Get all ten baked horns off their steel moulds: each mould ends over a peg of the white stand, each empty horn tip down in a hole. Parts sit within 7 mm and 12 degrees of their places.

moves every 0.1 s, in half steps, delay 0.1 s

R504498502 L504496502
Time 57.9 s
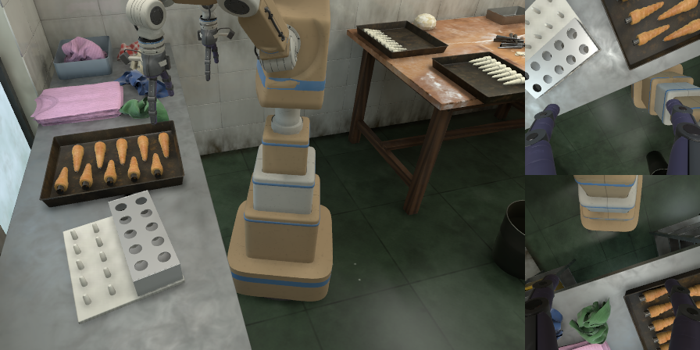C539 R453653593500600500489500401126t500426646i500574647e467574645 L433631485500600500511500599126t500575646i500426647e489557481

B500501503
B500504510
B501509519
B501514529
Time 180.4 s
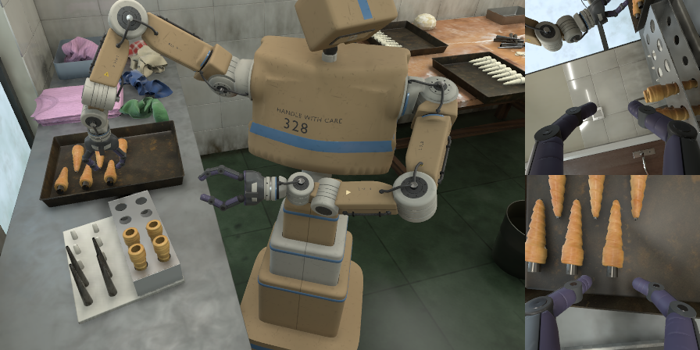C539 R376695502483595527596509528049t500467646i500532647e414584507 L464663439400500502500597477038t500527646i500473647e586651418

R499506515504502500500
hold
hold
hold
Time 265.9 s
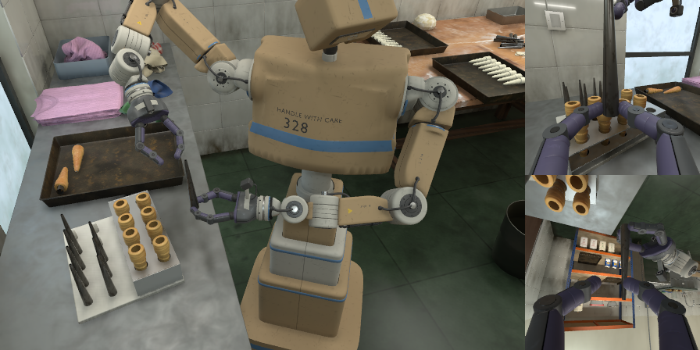C539 R448637435543568441581499558027t500478646i500521646e425573533 L460668428400501508508496600015t500514645i500483646e586669430

R522500496508494506500e503490474
R506498501
hold
hold
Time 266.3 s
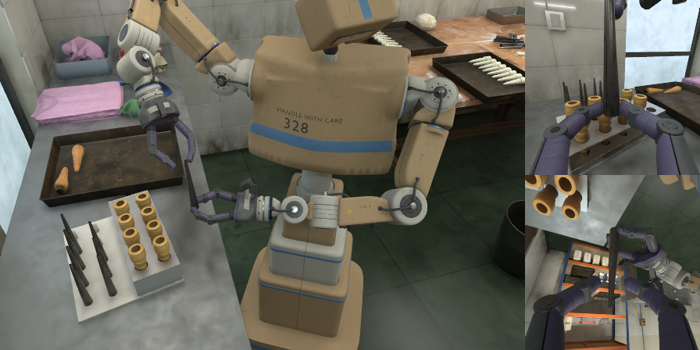C539 R452638434541574447579499561027t500478646i500521647e426572530 L460668428400501508508496600014t500515646i500484646e586669430

hold
hold
R504498502 L504496500
hold
hold
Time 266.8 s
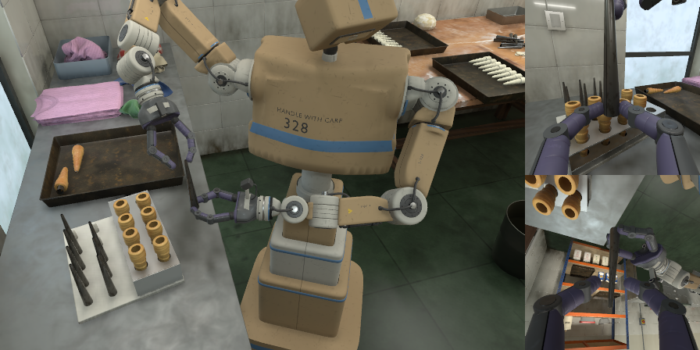C539 R452639434542573446579499561027t500478646i500521647e426572530 L460668428400501508508497600014t500515646i500484646e586669430

hold
R511504492501502498500e489506487
R519512485501504498500e479512475
R520518484e482510470
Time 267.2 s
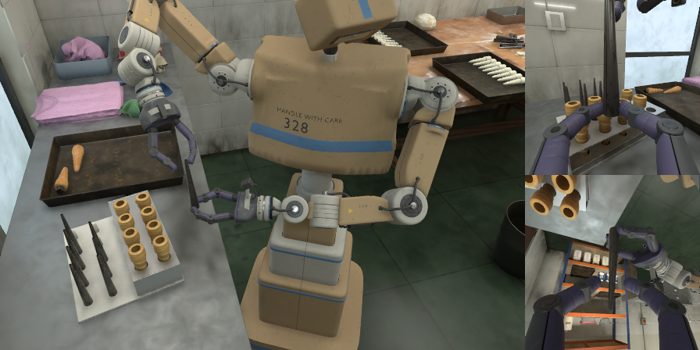C539 R454640433542573446580498560027t500478646i500521647e424573528 L460667428400501508508497600014t500515646i500484646e586669430

R518520483500502500500e490504468
R516520483
R514516487500500500500
R510508494
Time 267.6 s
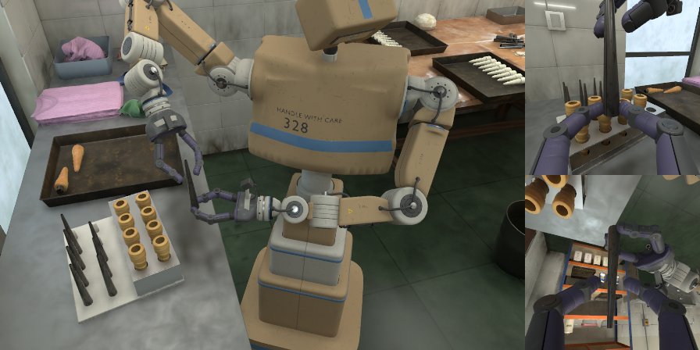C539 R456645429541574446581498559027t500478646i500521647e422573522 L460667428400501508508496600014t500515646i500484646e586669430

hold
hold
Rt500505500i500495500
hold
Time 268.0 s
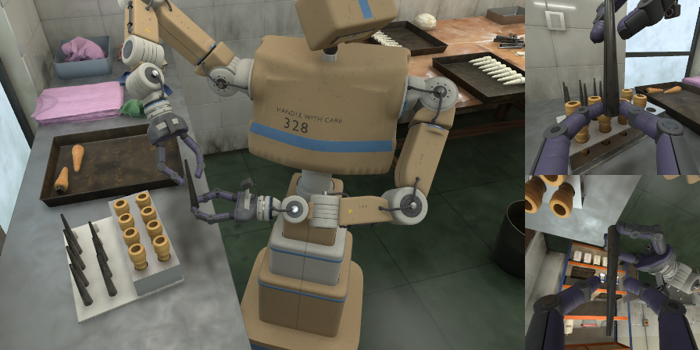C539 R457645429541574446581498559025t500479646i500521647e422573521 L460667428400501508508497600014t500515646i500484646e586669430

Rt500505500i500495500
Rt500505500i500495500
Rt500505500i500495500
Rt500505500i500495500
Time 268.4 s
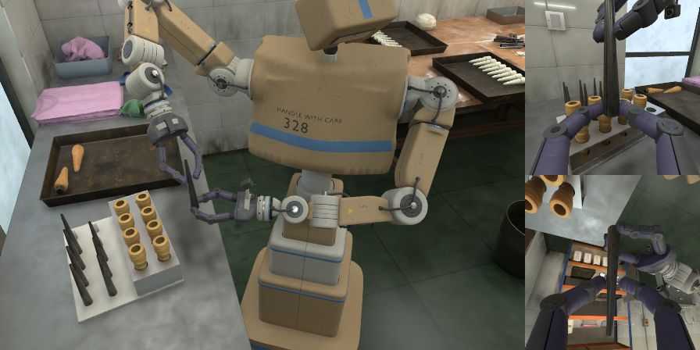C539 R457645428541574446581498559012t500486646i500515647e422573521 L460667428400501508508497600014t500515646i500484646e586669430

Rt500505500i500495500
Rt500501499i500498499
Rt500503498i500493497
Rt500505497i500490495
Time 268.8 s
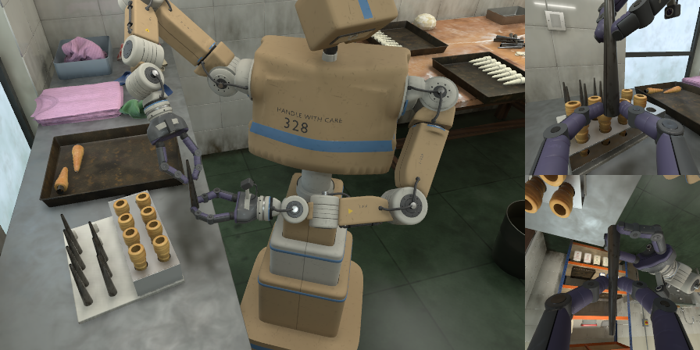C539 R457645429541574446581498559009t500487646i500513647e422573521 L460667428400501508508497600015t500515646i500484646e586669430

Ri500491497
Rt500506498i500492497
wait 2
Lt500493498i500511496
Lt500499500i500501500
Lt500502500i500498500
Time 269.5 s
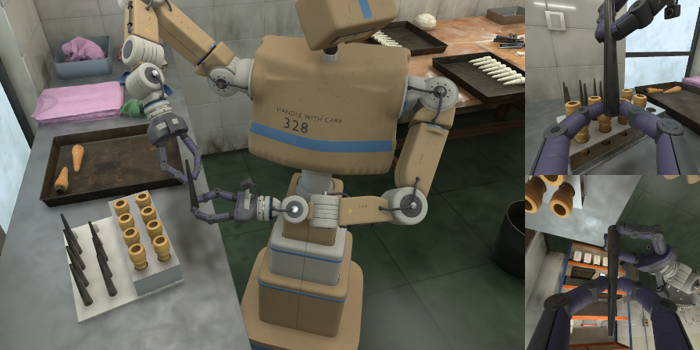C539 R457645429541574446581498559007t500488646i500512646e422573521 L460667428400501508508497600016t500516646i500483646e586669430

Lt500504500i500496500
Lt500511500i500491500
Lt500511500i500490500
Lt500507500i500494500
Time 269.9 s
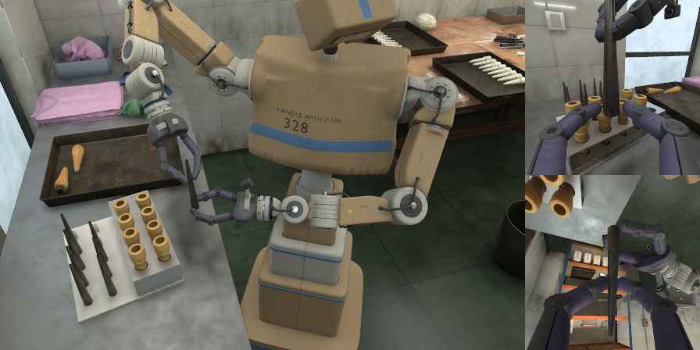C539 R457645429541574446581498559007t500488646i500512646e422573521 L460667428400501508508497600033t500525646i500475647e586669430

Li500498500
hold
hold
R481492501500504500500 L515498501
R444480502497514501500 L536498501
